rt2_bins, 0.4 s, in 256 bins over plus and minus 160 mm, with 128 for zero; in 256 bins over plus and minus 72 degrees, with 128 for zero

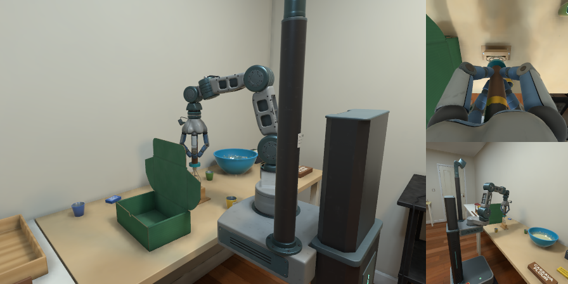R 485 -5 230, 0 0 -100, -71 -71 0, 20, tips 0 -21 156, 20 0 157, 0 18 157, -18 0 157. Base. Camera -336 723 504, 68 -70 -20, -72 -70 0

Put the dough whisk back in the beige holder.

0 128 130 111 128 128 128 247 128 128 128 128 128 128 128 128 129 128 128 128 128 128 128
